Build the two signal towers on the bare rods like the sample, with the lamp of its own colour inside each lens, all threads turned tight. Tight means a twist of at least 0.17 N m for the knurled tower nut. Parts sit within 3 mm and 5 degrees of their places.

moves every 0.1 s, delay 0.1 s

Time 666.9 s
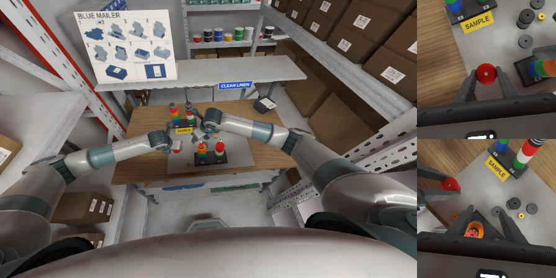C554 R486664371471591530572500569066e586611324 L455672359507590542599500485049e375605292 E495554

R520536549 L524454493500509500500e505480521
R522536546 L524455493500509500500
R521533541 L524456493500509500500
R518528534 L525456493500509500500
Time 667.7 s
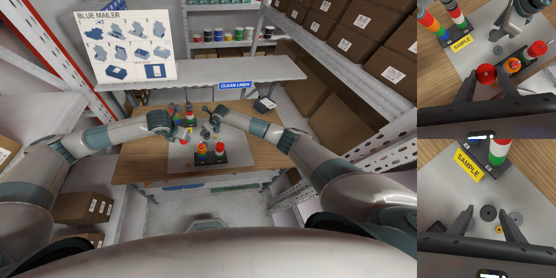C554 R495683396470591530572500570066e583611325 L470645355515590540594500466049e380595304 E495554

L539475494500507500500e528489525
R501499499 L539484495500506500500
L535491496500505500500
L529497496500504500500
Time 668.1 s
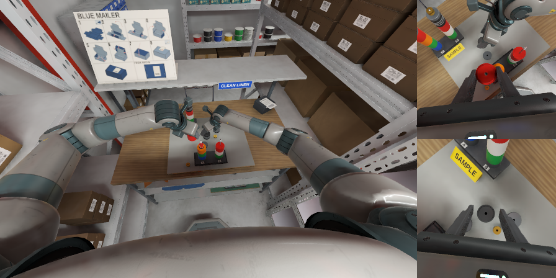C554 R496683397470591530572500570066e583611325 L482636354518590539591500458049e389591312 E495554

L522499497500503500500
L514500498
L508500499
hold
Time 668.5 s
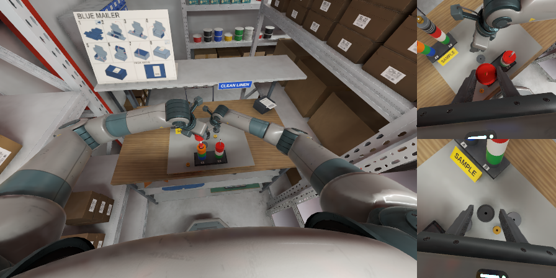C554 R496683396470591530572500570066e583611324 L491636353519591537589500455049e396592316 E495554

hold
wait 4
R499498499
hold
hold
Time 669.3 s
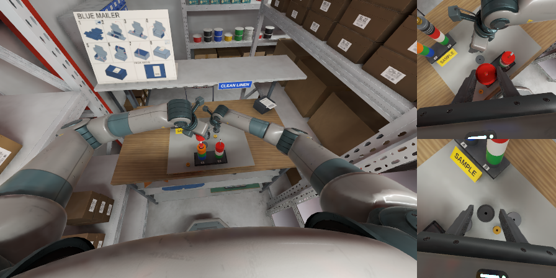C554 R496683397470591530572500570066e583611325 L491636353519591537589500454049e396592316 E495554

R500503499 L499506498
R500507499 L499513498
R500514498 L499516498
R499518499 L499515498
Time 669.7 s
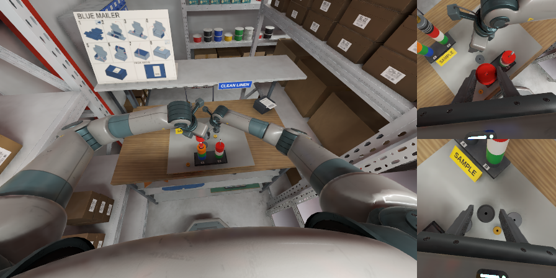C554 R495685397470591530572500570066e582612324 L491639353519591537589500454049e396594315 E495554

R500519499 L499512499
R500518499 L500510499
R500514498 L500508499
R500510498 L500509499
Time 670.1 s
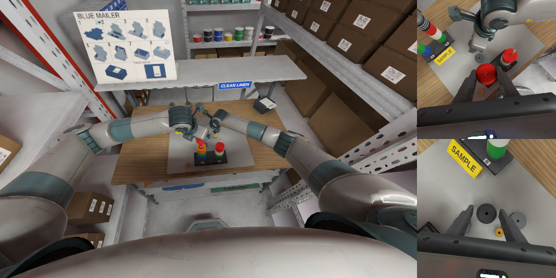C554 R495692396470591530572500570066e580614323 L491643353519591537589500454049e396596314 E495554

L500514499
R500501499500500500478 L500521499
L500526498
L500528499
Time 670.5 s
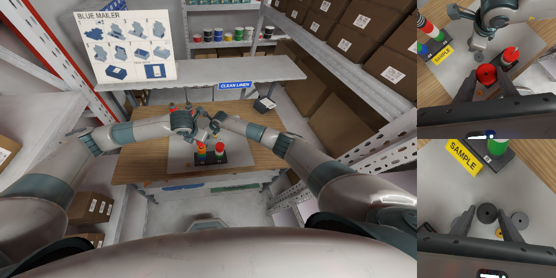C554 R495693396470591530572500570049e580615323 L491649353519591537589500454049e396600312 E495554

L500526498
R500498499 L500522499
R501492499500500500494 L500516498
R501484498 L500511499
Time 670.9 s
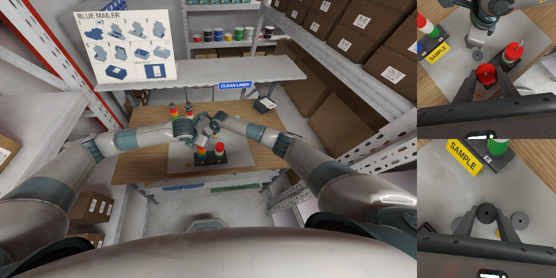C554 R495693396470591530572500570049e580615323 L491657353519591537589500454049e396603310 E495554

R504471495
R506459490500501500500 L501502499500500500517
R510449483500502500500
R513444478500503500500
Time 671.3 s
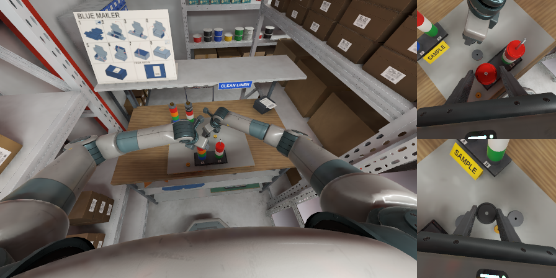C554 R497684395471591531572500569049e584612323 L491659353519591537589500454066e396605309 E495554

R516441474500504500500
R517440472500505500500 L499498497e499496502
R518441471499505500500 L496496493
R519442470499505500500 L492496487
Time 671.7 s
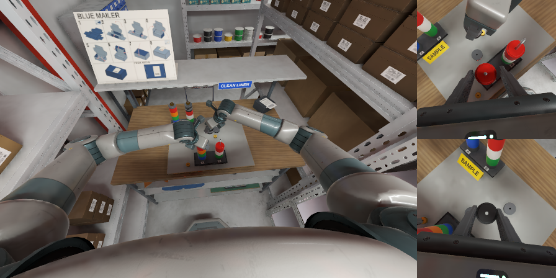C554 R502662386472590533576500565049e596606324 L491659352519591537589500454066e395604309 E495554

R519443468499505499500 L485501480
R519444465499505499500e523478502 L477508474500501500500
R519449459499505499500e523480500 L467515476500502500500
R520455455500504500500e523483497 L462519480500503500500
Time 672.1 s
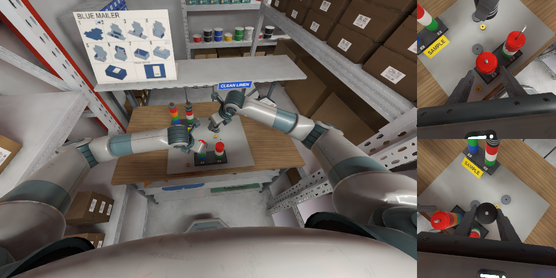C554 R508646377474590534579500561049e602601324 L486660347519591537589500454066e391605306 E495554

R517468452499504500500 L465518488500503500500
R515480452499503500500 L473514493
R511491459 L485508497
R508498469
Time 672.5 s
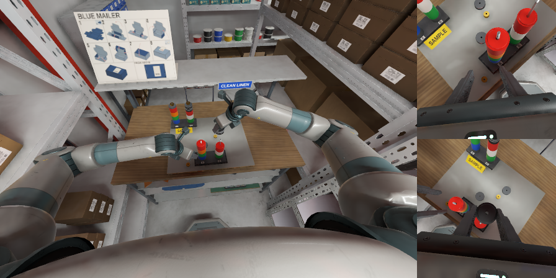C554 R514636361475590535582500557049e611597322 L475666343521591537587500451066e379605297 E495554

R505501481499501500500 L498501499
hold
hold
hold
